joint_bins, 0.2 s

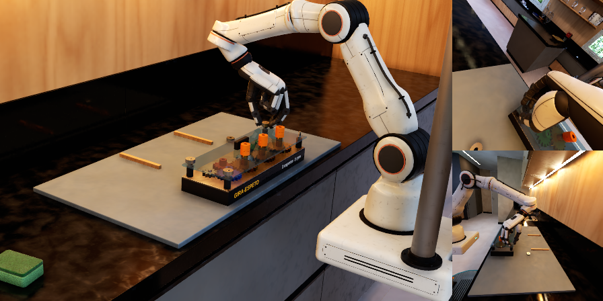R joints 11 31 79 -66 123 101, 557 -199 115, 0 -2 -100, -88 -47 1, 17, tips 21 47 176, 33 85 178, 9 86 178, -14 60 80, -31 59 72. Torso joints 526. Base. Camera -362 1471 736, 50 -79 -36, -83 -55 5

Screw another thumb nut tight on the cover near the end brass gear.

144 148 95 133 181 157 5 129 133 126 128 127 127 127 126 127 128 128 128 128 128 128 128 128 128 128
